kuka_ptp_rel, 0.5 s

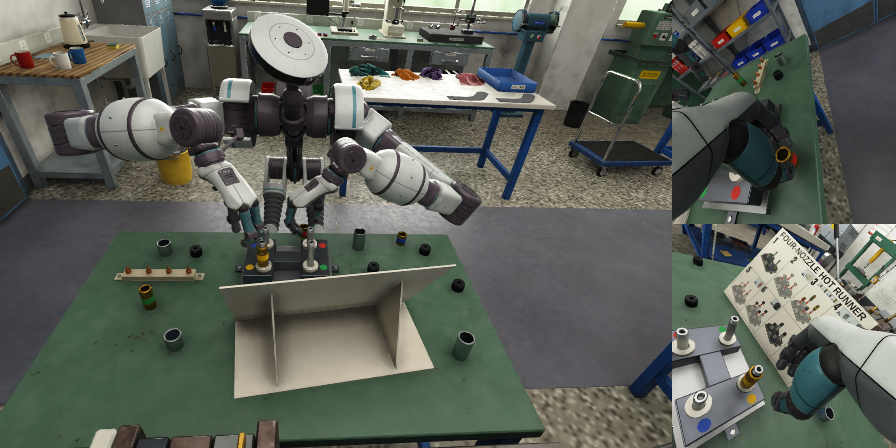R joints 135 52 -79 116 85 -70 29, 706 -104 173, 0 0 -100, 79 62 0, 36, tips 21 30 153, 34 86 155, 9 86 154. L joints 96 47 -48 139 79 -81 14, 518 43 54, 0 0 -100, -37 93 0, 19, tips 22 -39 152, 34 -79 154, 9 -78 153. Torso joints 249. Base. Camera 1422 32 717, -81 9 -58, 7 100 6

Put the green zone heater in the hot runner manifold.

R: PTP_REL {A1 -3.33, A2 8.40, A3 -0.87, A4 -4.51, A5 0.96, A6 3.35, A7 -9.76}
R: GRIP(36.4)
L: PTP_REL {A1 10.90, A2 -3.06, A3 3.01, A4 -2.10, A5 2.13, A6 -8.77, A7 16.57}
L: GRIP(4.0)
